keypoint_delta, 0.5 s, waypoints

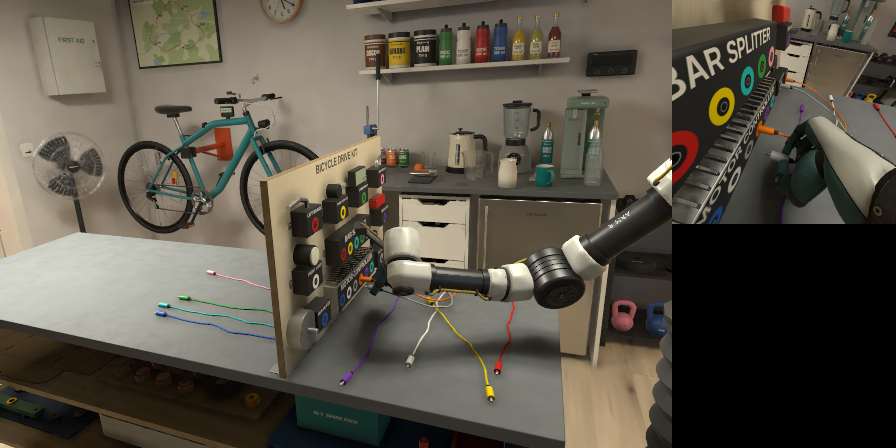R 72 496 1062, -43 88 22, 47 0 88, 1, tips 18 35 106, 19 57 108, 6 45 62, -10 43 56, -22 42 51. Base. Camera 560, -2 29 96, 100 5 0

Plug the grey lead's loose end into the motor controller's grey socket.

R476501507502499506499499498t502509496i502490494m500499501r500500500l500500500 B500500500
